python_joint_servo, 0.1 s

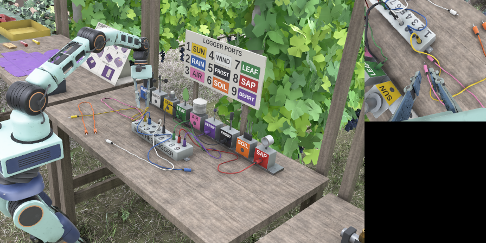R joints -17 62 4 50 -17 83 141, 624 124 81, -16 -30 -94, -88 48 -1, 28. Torso joints 366. Base. Camera -453 -1362 922, 60 66 -45, 76 -65 5
arm.servo_j([-0.289, 1.079, 0.063, 0.870, -0.295, 1.456, 2.467])
arm.gripper.move(0.028)
torso.move(0.366)
base.move(0.000, 0.000, 0.000)

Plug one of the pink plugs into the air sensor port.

arm.servo_j([-0.275, 1.090, 0.073, 0.908, -0.305, 1.416, 2.473])
